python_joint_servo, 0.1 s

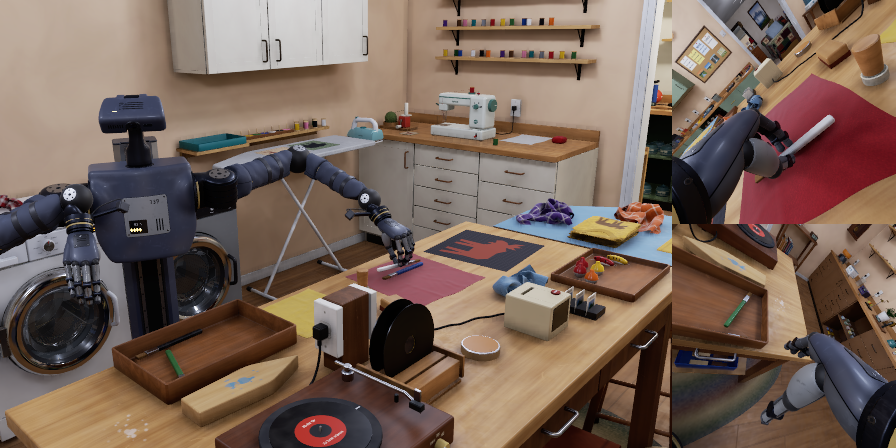R joints 80 45 -60 126 60 -103 69, 485 -153 152, 0 0 -100, 100 0 0, 96, tips 15 -12 123, 21 106 124, 4 106 125, -13 107 122, -28 104 102. L joints 74 120 -96 93 123 -21 -33, 320 714 35, 24 10 -97, -93 -27 -26, 10, tips 15 -34 124, 22 -59 126, 4 -58 125, -13 -53 122, -27 -55 110. Torso joints 618. Base. Camera 1966 -92 734, -90 33 -30, 35 94 -2
right.servo_j([1.393, 0.783, -1.047, 2.195, 1.051, -1.790, 1.201])
right.gripper.move(0.096)
right.move_thumb(0.015, -0.012, 0.123)
right.move_index(0.021, 0.106, 0.124)
right.move_middle(0.004, 0.106, 0.125)
right.move_ring(-0.013, 0.107, 0.122)
right.move_little(-0.028, 0.104, 0.102)
left.servo_j([1.296, 2.100, -1.668, 1.620, 2.140, -0.367, -0.578])
left.gripper.move(0.010)
left.move_thumb(0.015, -0.034, 0.124)
left.move_index(0.022, -0.059, 0.126)
left.move_middle(0.004, -0.058, 0.125)
left.move_ring(-0.013, -0.053, 0.122)
left.move_little(-0.027, -0.055, 0.110)
torso.move(0.618)
base.move(0.000, 0.000, 0.000)

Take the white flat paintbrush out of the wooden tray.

left.servo_j([1.255, 2.096, -1.671, 1.634, 2.128, -0.312, -0.519])
left.gripper.move(0.000)
left.move_thumb(0.016, -0.046, 0.121)
left.move_index(0.020, -0.051, 0.123)
left.move_middle(0.004, -0.054, 0.123)
left.move_ring(-0.013, -0.054, 0.122)
